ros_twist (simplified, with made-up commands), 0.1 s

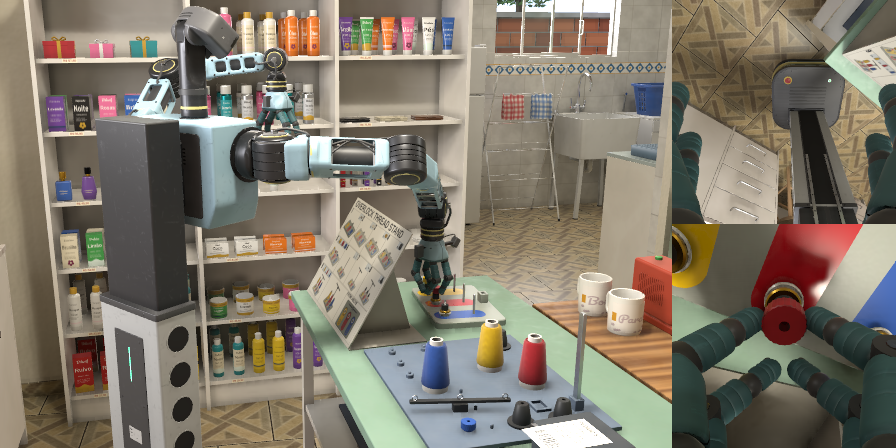R 508 -359 64, 0 0 -100, -29 -96 0, 22, tips 19 -19 131, 19 19 131, -19 10 128, -19 -10 128. L 472 147 418, 0 0 -100, 0 -100 0, 112, tips 19 66 131, 19 -66 131, -19 -66 131, -19 66 131. Base. Camera -1008 -1306 672, 75 62 -24, 64 -77 -1

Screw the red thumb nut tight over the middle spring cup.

right_twist: {linear: {x: 0.000, y: 0.000, z: 0.000}, angular: {x: 0.00, y: 0.00, z: 0.00}}
right_gripper: {position: 0.025}
right_thumb: {thumb_x: 0.000, thumb_y: -0.022, thumb_z: 0.004}
right_index: {index_x: 0.000, index_y: 0.027, index_z: 0.004}
right_middle: {middle_x: 0.000, middle_y: 0.021, middle_z: 0.000}
right_ring: {ring_x: 0.000, ring_y: -0.028, ring_z: 0.001}
left_twist: {linear: {x: 0.000, y: 0.000, z: 0.000}, angular: {x: 0.00, y: 0.00, z: 0.00}}
left_gripper: {position: 0.112}
left_thumb: {thumb_x: 0.000, thumb_y: 0.000, thumb_z: 0.000}
left_index: {index_x: 0.000, index_y: 0.000, index_z: 0.000}
left_middle: {middle_x: 0.000, middle_y: 0.000, middle_z: 0.000}
left_ring: {ring_x: 0.000, ring_y: 0.000, ring_z: 0.000}
cmd_vel: {linear: {x: 0.000, y: 0.000}, angular: {z: 0.00}}
